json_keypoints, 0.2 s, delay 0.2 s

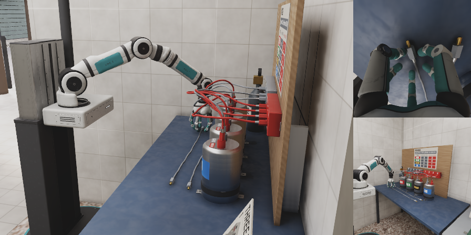R 597 401 20, -5 0 -100, 33 -94 -2, 52, tips 0 -34 146, 32 -11 146, 20 28 146, -20 27 146, -32 -10 146. Base. Camera 868 -1380 635, -21 93 -29, 97 23 0
{"arm": {"points": [603.5, 400.9, 139.9, 585.6, 435.1, 20.8, 609.3, 367.5, 19.4], "thumb": [0.0, -33.5, 146.2], "index": [32.2, -10.6, 146.3], "middle": [20.3, 27.8, 146.2], "ring": [-19.9, 26.9, 146.3], "little": [-31.5, -10.2, 146.3]}, "base": [0.0, 0.0, 0.000]}

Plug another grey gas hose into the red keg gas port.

{"arm": {"points": [602.9, 400.9, 133.7, 587.2, 429.4, 14.4, 606.8, 373.6, 13.2], "thumb": [0.0, -27.7, 146.2], "index": [25.6, -8.9, 146.1], "middle": [17.3, 23.4, 146.2], "ring": [-16.0, 21.0, 146.3], "little": [-24.9, -8.4, 146.3]}, "base": [0.1, 0.0, 0.000]}
